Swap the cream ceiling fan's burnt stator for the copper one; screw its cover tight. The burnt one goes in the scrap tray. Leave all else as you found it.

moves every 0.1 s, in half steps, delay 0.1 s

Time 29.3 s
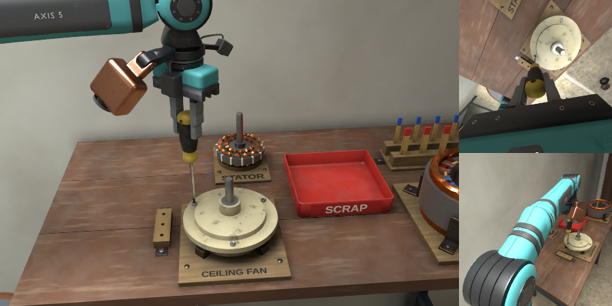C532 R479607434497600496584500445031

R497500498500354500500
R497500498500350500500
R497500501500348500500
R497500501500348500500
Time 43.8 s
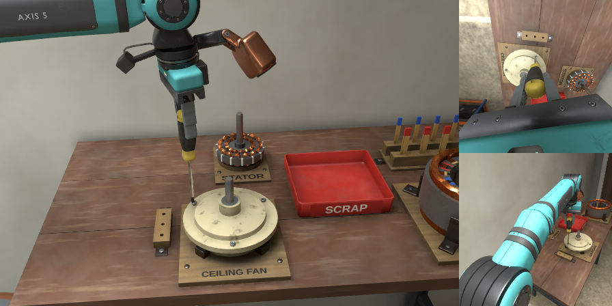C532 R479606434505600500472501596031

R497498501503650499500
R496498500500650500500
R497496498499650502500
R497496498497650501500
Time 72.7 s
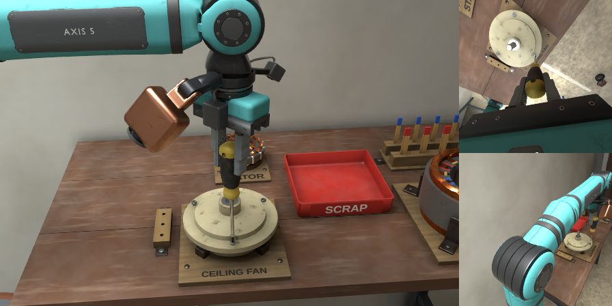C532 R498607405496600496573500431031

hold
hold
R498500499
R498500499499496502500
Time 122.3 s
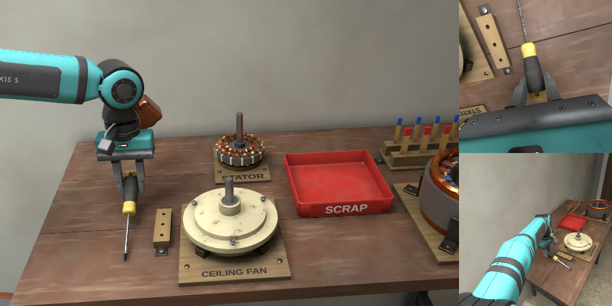C532 R445651450500600493400500494032

R499530509
hold
R499508502
hold
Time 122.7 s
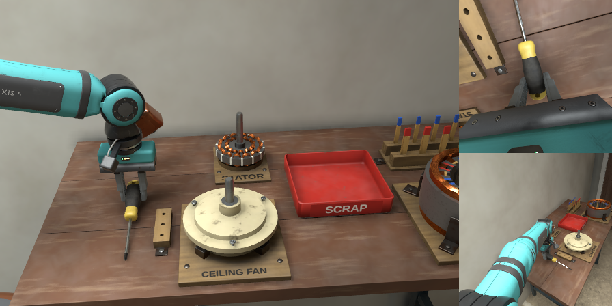C532 R445658452499600499400499494032

hold
R498498499503500499500
hold
hold
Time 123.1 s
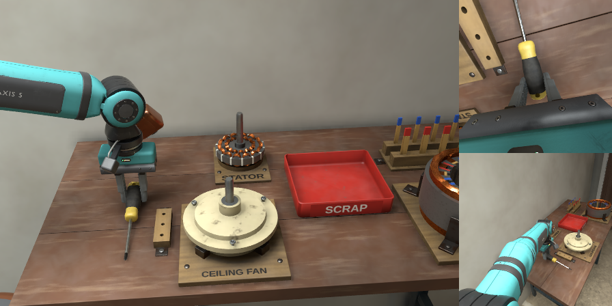C532 R445658453500600499400499494032

hold
R497500501
R497502501
R497508501
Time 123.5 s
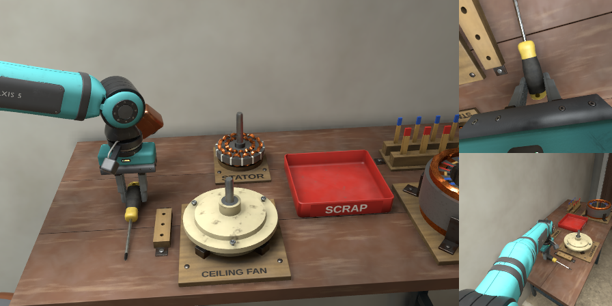C532 R445658452500600500400500494032

R497510501
R498512499
R498512499
R498512499
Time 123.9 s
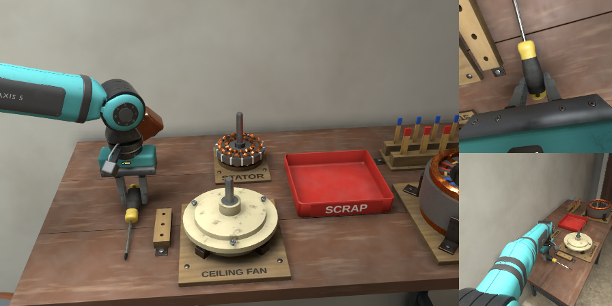C532 R445660453500600500400500494032

R498514499
R498498499
hold
hold
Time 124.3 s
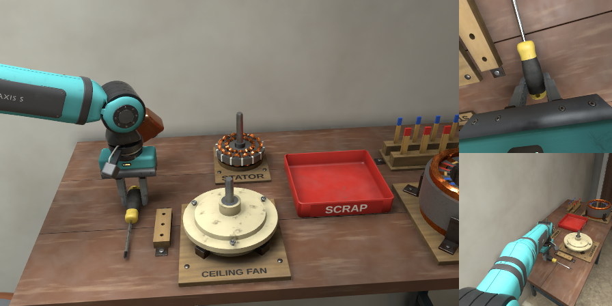C532 R445661453500600500400500494032

hold
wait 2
R498498499498500499514
hold
hold
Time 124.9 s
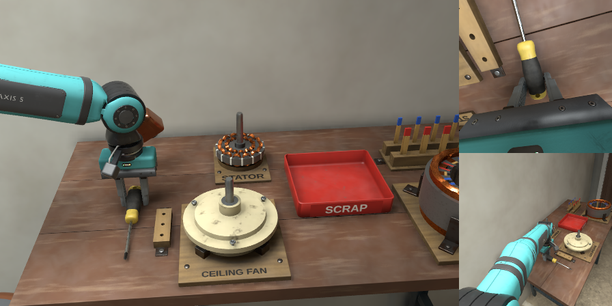C532 R445661453500600500400500494045

hold
hold
R498492499
R498486499
R498470499
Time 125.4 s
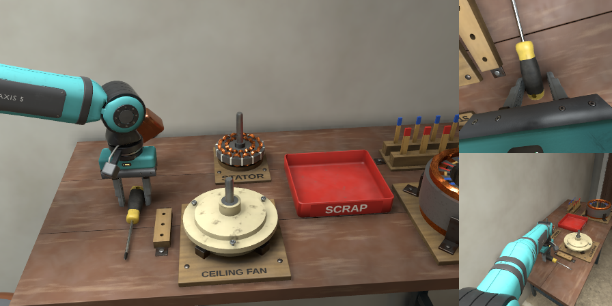C532 R445661453500600500400500494046

R498454499
R502446497500492500500
R510448492500482500475
R535446479500460500500
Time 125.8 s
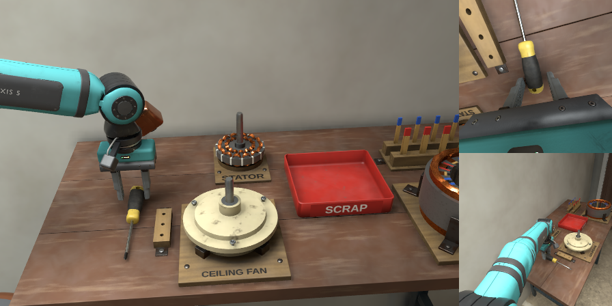C532 R445655452500600500400500493046

R564438463500436500500
R595436445500414500500
R618440431500400500500
R626454426500394500500
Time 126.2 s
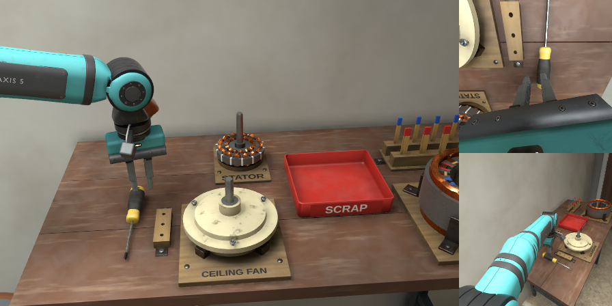C532 R453647448500600500406500466021

R625470428500394500500
R603494440498408499500
R573516457498430499500
R541530474498456499500
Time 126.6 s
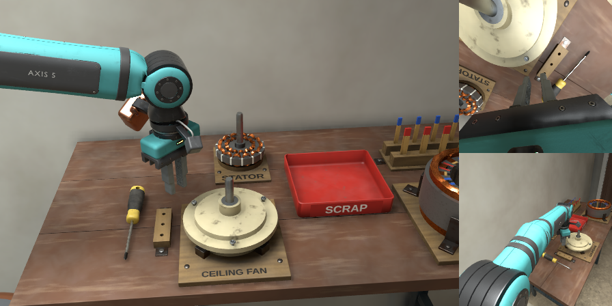C532 R472641437500600501439500421021

R518534488
R505526496
R498516499
R498508499
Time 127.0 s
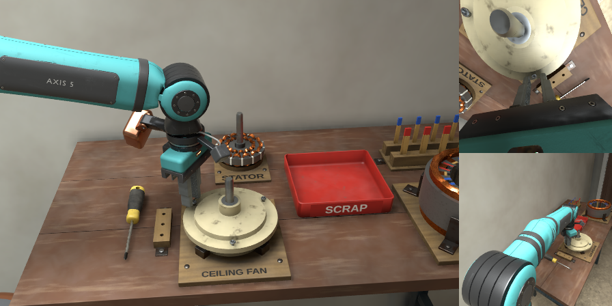C532 R478646434500600500455500411021

R498502499500500500479
R498500499
hold
hold
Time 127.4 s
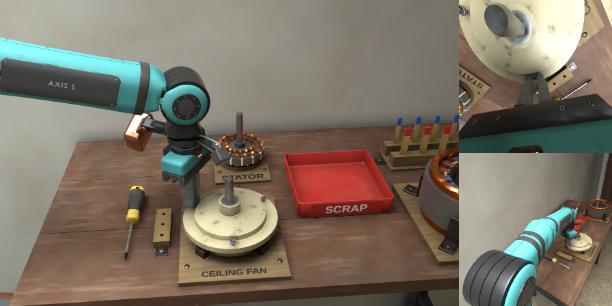C532 R478647435500600500455500410010

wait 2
R497494498
R497488498
R497476498
R497466498
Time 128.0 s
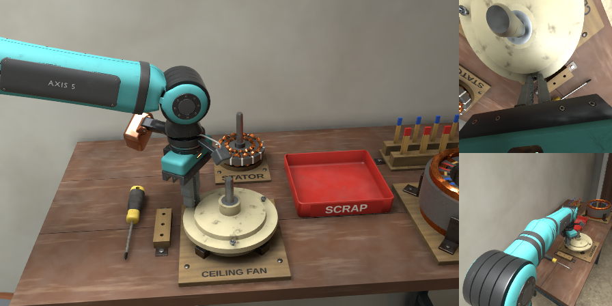C532 R478647435500600500456500410009

R491466499498506499500
R483472504500514500500
R466480512500530500500
R448488519500548500500
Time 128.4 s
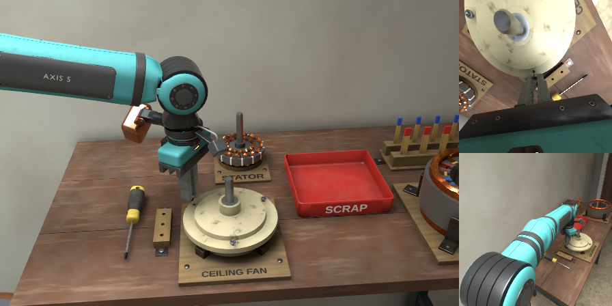C532 R477642435500600500452500412009

R429506526500564500500
R419526526500572500500
R427542524500564500500
R443546518500552500500
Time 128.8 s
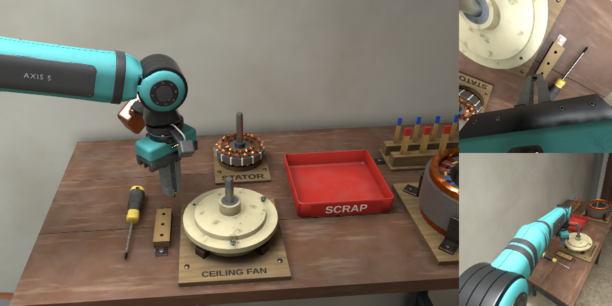C532 R466644438500600499426499433009

R464538512500534500500
R480524506
hold
R496504500
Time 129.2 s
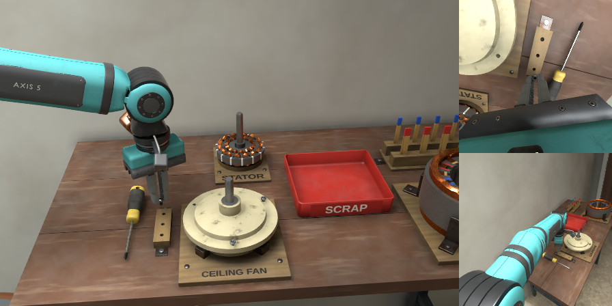C532 R461650440500600499415499448009

hold
hold
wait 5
R498500499
R501504498503502499500
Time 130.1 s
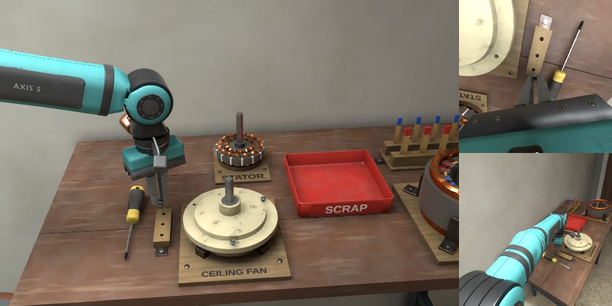C532 R461650440500600499414499448009

R502508497
R503510495
R503510495
R502512494
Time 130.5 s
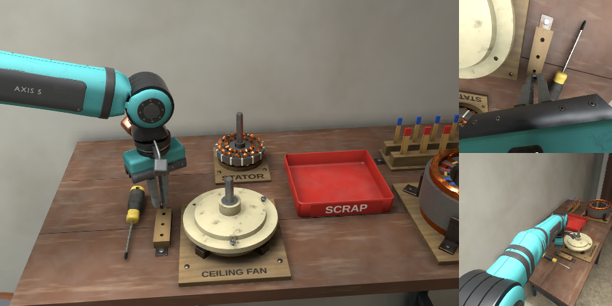C532 R461652440500600500414500449009

R500512496
R499510497
R498508499
R497506501
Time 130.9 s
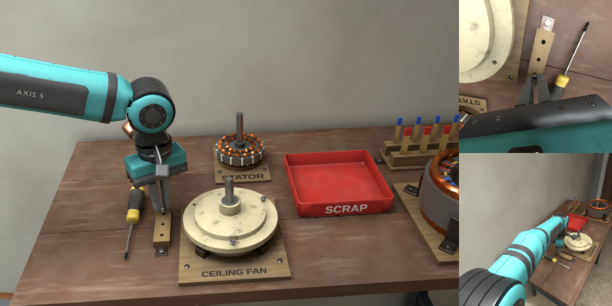C532 R462654440500600500414500449009

R497504501
R497504501
R498506499
R498508499
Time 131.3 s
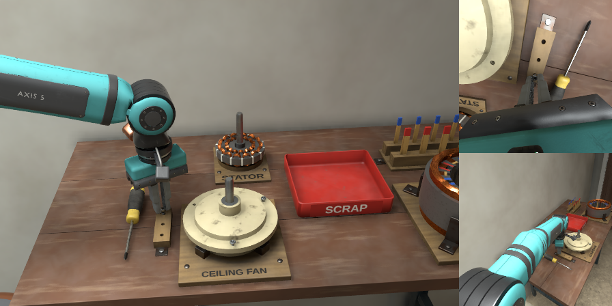C532 R461655440500600500414500449009

R498510499
hold
hold
hold
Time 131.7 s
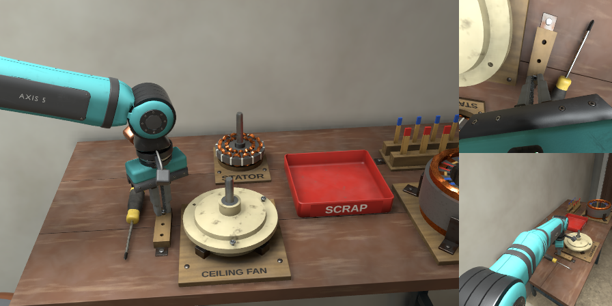C532 R462657440500600500414500449009

hold
R498498499500500500512
hold
hold
hold
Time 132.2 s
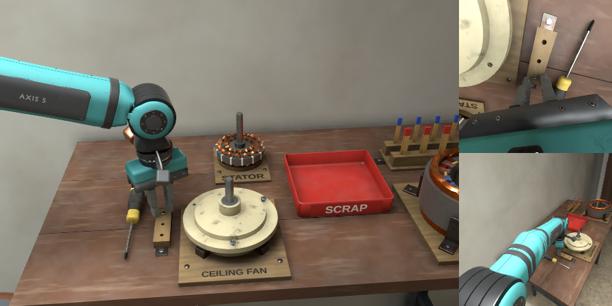C532 R462657440500600500414500449021

R498496499
R498492499
R498484499
R497476501
R500468500500504500500
R506462499500510500500
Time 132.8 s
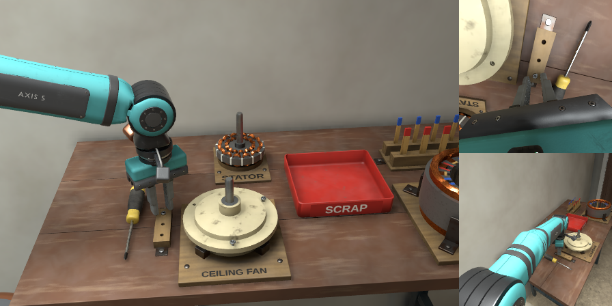C532 R462655440500600500414500449021

R521446497500528500500
R544426495500548500500
R573412494498570499500
R600410493498586499500
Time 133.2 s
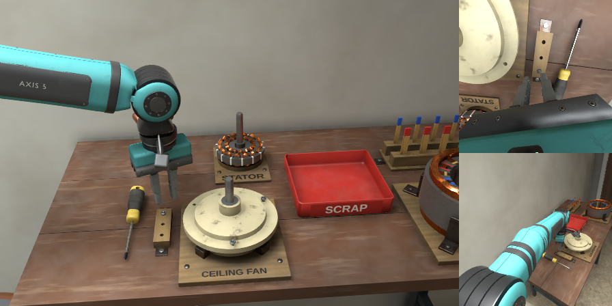C532 R466646439500600500407500463021

R621422493498596499500
R639438492500602500500
R649460491500606500500
R651482490500610500500
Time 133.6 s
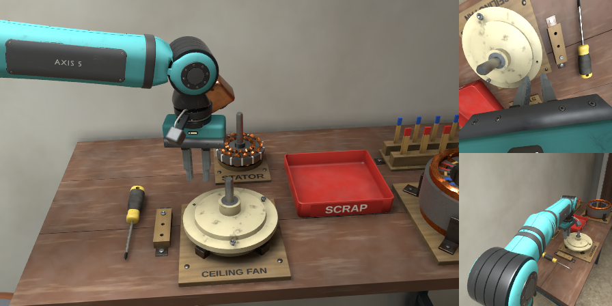C532 R484634439499600500401499514021

R645508489498610499500
R630534491499608497500
R605552492499592497500
R571564493499568497500
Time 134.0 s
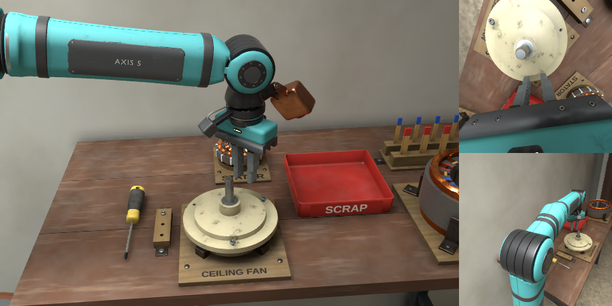C532 R507636437499600500426499567021

R538562496498542499500
R516550498
R503534499
R500520500501502498500
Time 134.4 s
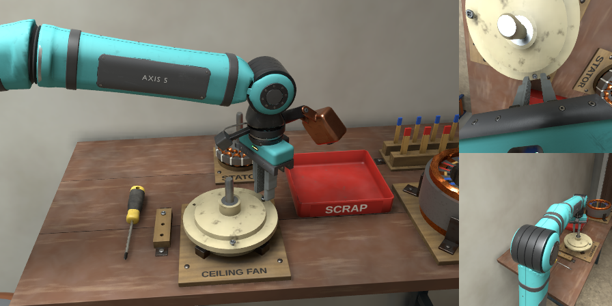C532 R514645437499600500444500583021

hold
R498502499
R498498499500500500479
hold
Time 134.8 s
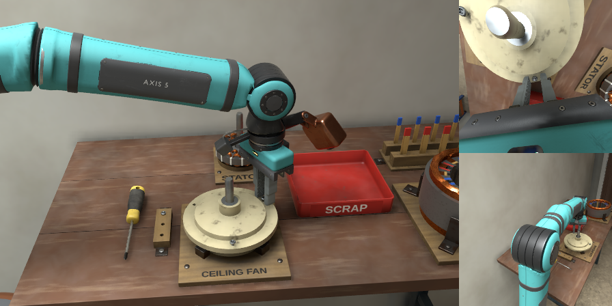C532 R514647437500600500445500583020

hold
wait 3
R498492499
R498486499
R498476499
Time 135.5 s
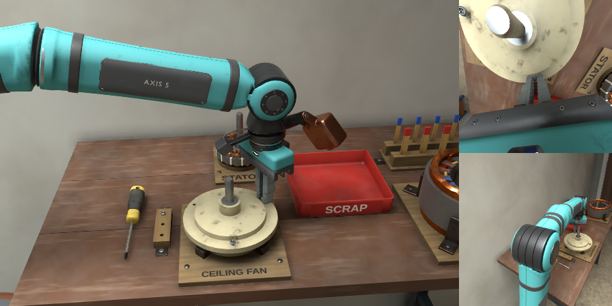C532 R514647437500600500445500583009

R496466500
R494462498
R488460497
R473448497
